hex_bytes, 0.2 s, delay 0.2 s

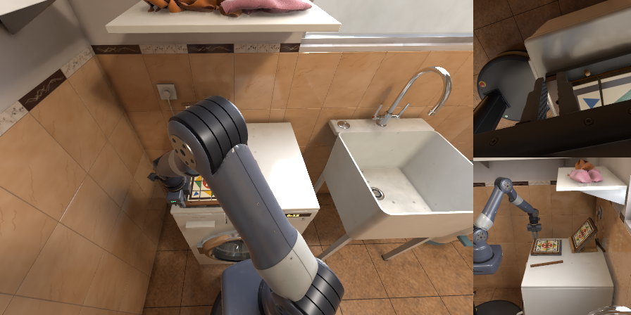R -208 675 368, 0 100 0, -3 0 100, 16. Base. Camera 711, 0 75 67, 100 0 0

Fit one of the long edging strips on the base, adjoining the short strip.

7FF7F9814800800800BA6800800800
